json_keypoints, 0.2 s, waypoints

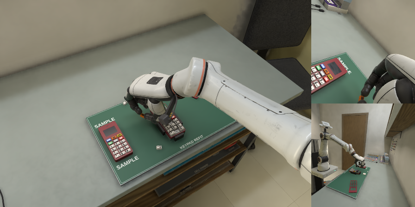R 672 39 55, 7 2 -100, 92 39 7, 0, tips 24 50 154, 26 82 156, 9 62 96, -14 58 86, -31 58 77. Base. Camera 262 267 688, 53 -35 -77, -50 -86 5
{"arm": {"points": [663.7, 37.5, 174.8, 662.6, 35.4, 54.4, 681.1, 43.3, 55.8], "thumb": [24.2, 50.4, 154.3], "index": [25.6, 81.8, 156.4], "middle": [9.4, 61.9, 95.8], "ring": [-13.7, 58.1, 85.6], "little": [-30.5, 57.6, 77.1]}, "base": [0.0, 0.0, 0.000]}

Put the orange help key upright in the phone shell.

{"arm": {"points": [660.8, 20.5, 174.7, 659.7, 19.7, 54.3, 676.1, 31.1, 55.7], "thumb": [24.4, 52.3, 153.0], "index": [25.9, 79.6, 155.2], "middle": [9.3, 61.9, 96.4], "ring": [-13.8, 57.9, 85.8], "little": [-30.0, 57.5, 77.0]}}
